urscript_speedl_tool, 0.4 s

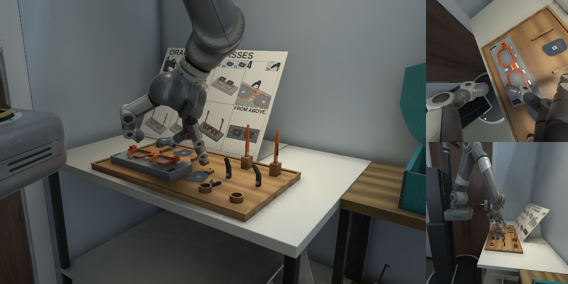R -134 216 717, -52 82 25, 81 38 44, 30, tips 0 -28 158, 30 125 157, 0 26 160, -30 125 157. Camera 305, 0 29 96, 100 -1 0

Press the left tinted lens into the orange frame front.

speedl(in_tool([-0.027, -0.001, 0.038, 0.00, 0.00, 0.00]), a=5)
rq_move(204)
set_thumb([0.000, 0.000, 0.000])
set_index([0.000, 0.000, 0.000])
set_middle([0.000, 0.000, 0.000])
set_ring([0.000, 0.000, 0.000])
